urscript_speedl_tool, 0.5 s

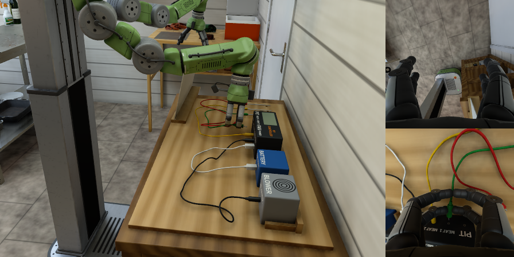R 152 485 1011, -9 99 -15, 11 16 98, 0, tips 18 0 130, 18 12 130, -18 10 130, -18 -10 130. L 13 367 1738, -12 98 15, 91 17 -38, 126, tips 18 74 147, 18 -74 147, -18 -74 147, -18 74 147. Base. Camera 535, 1 44 90, 100 -3 0

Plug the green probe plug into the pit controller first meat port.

speedl(in_tool([-0.014, -0.007, 0.018, 0.04, 0.00, 0.01]), a=5) # right
rq_move(255) # right
set_thumb([0.000, 0.000, 0.000]) # right
set_index([0.000, 0.000, 0.000]) # right
set_middle([0.000, 0.000, 0.000]) # right
set_ring([0.000, 0.000, 0.000]) # right
speedl(in_tool([0.000, 0.000, 0.000, 0.00, 0.00, 0.00]), a=5) # left
rq_move(0) # left
set_thumb([0.000, 0.000, 0.000]) # left
set_index([0.000, 0.000, 0.000]) # left
set_middle([0.000, 0.000, 0.000]) # left
set_ring([0.000, 0.000, 0.000]) # left
set_base([0.000, 0.000, 0.000])
